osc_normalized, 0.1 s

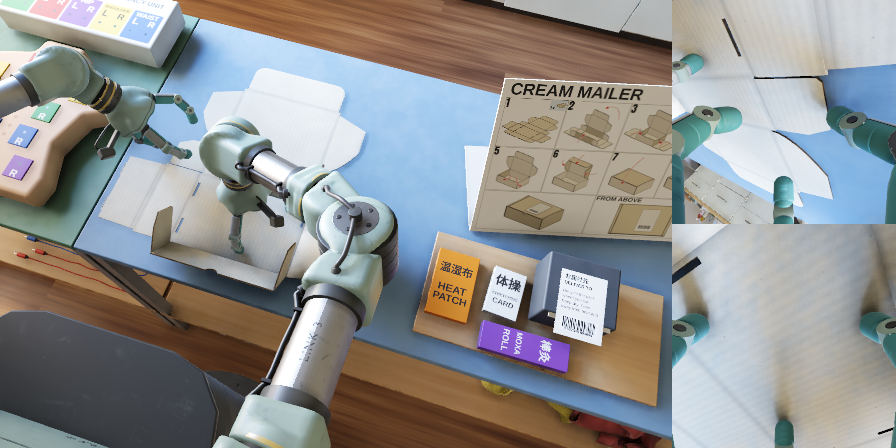R 519 -11 16, -1 0 -100, -50 87 1, 125, tips 0 -70 146, 62 35 147, -61 36 146. L 619 174 46, 15 -57 -81, -22 78 -59, 74, tips 0 45 146, 38 -23 146, -39 -23 146. Base. Camera 166 -278 921, 39 11 -92, 29 -96 1

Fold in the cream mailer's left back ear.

[0.004, 0.001, -0.011, 0.000, 0.000, 0.000, -0.56, 0.000, 0.000, 0.000, 0.000, 0.000, 0.000, 0.000, -0.001, 0.006, 0.005, -0.006, -0.031, 0.000, 0.000, 0.000, -0.04, 0.000, 0.000, 0.000, 0.000, 0.000, 0.000, 0.000, 0.000, 0.000, 0.000, 0.000, 0.000]
